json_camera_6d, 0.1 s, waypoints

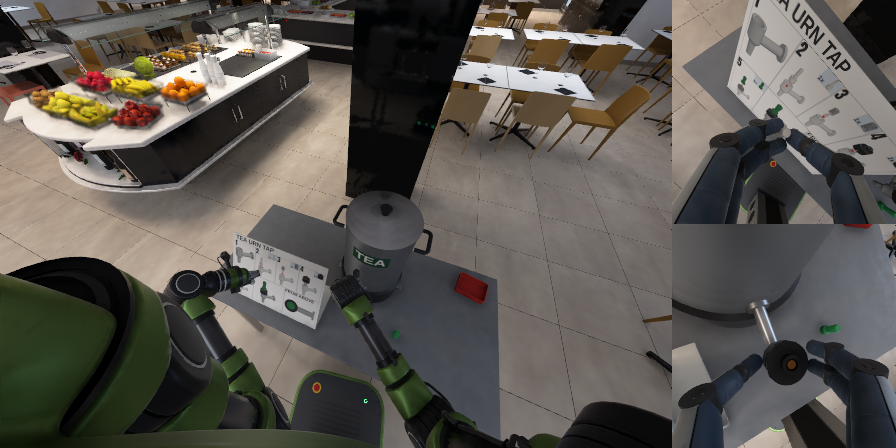R 78 282 829, 45 51 73, 73 27 -63, 48, tips 0 -32 146, 12 32 147, -12 32 147. L -298 185 765, 2 23 97, 94 -34 6, 0, tips 0 10 145, 12 -9 147, -12 -4 145. Base. Camera 991, 0 -63 -78
{"right": {"position": [0.078, 0.282, 0.829], "rotation": [0.518, -0.818, 0.250, 0.728, 0.269, -0.630], "gripper": 0.048, "thumb": [0.000, -0.032, 0.146], "index": [0.012, 0.032, 0.147], "middle": [-0.012, 0.032, 0.147]}, "left": {"position": [-0.298, 0.185, 0.765], "rotation": [-0.340, -0.915, 0.218, 0.940, -0.335, 0.061], "gripper": 0.000, "thumb": [0.000, 0.010, 0.145], "index": [0.012, -0.009, 0.147], "middle": [-0.012, -0.004, 0.145]}, "base": [0.000, 0.000, 0.000]}

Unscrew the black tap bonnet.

{"right": {"position": [0.077, 0.282, 0.830], "rotation": [0.732, -0.670, 0.124, 0.512, 0.422, -0.748], "gripper": 0.047, "thumb": [0.000, -0.032, 0.146], "index": [0.012, 0.032, 0.147], "middle": [-0.012, 0.032, 0.147]}, "left": {"position": [-0.298, 0.185, 0.764], "rotation": [-0.327, -0.919, 0.221, 0.945, -0.323, 0.051], "gripper": 0.000, "thumb": [0.000, 0.006, 0.142], "index": [0.012, -0.001, 0.144], "middle": [-0.012, -0.003, 0.145]}, "base": [0.000, 0.000, -0.001]}
